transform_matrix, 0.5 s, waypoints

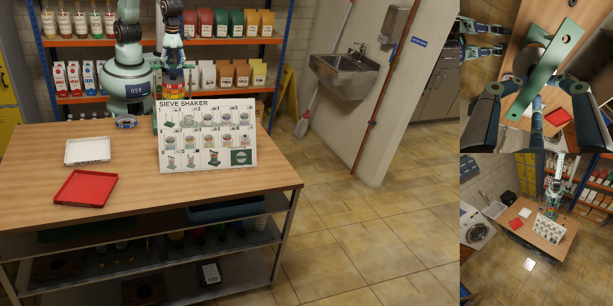R 457 40 326, -1 0 -100, 95 -33 -1, 35, tips 0 -25 149, 22 14 147, -22 14 147. Base. Camera 1791 -581 879, -66 49 -57, 55 83 8
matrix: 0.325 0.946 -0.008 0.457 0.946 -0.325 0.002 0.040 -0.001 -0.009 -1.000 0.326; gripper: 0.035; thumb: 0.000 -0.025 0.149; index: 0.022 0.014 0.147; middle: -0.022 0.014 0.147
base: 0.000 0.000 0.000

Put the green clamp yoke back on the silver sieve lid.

matrix: 0.317 0.948 -0.019 0.457 0.948 -0.317 0.018 0.040 0.011 -0.024 -1.000 0.317; gripper: 0.021; thumb: 0.000 -0.011 0.144; index: 0.018 0.005 0.145; middle: -0.017 0.004 0.144
